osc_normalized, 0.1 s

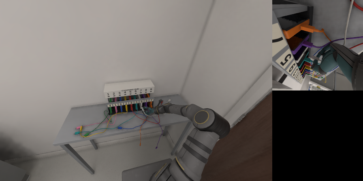R 527 -17 924, 56 83 7, -7 12 -99, 3, tips 15 28 90, 15 49 92, 6 37 53. Base. Camera 25 140 1504, 79 -17 -59, -21 -98 0

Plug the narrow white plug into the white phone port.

[0.000, 0.000, 0.000, 0.000, 0.000, 0.000, 1.00, 0.000, 0.000, 0.000, 0.000, 0.000, 0.000, 0.000, 0.000, 0.000, 0.000, 0.000, 0.000]
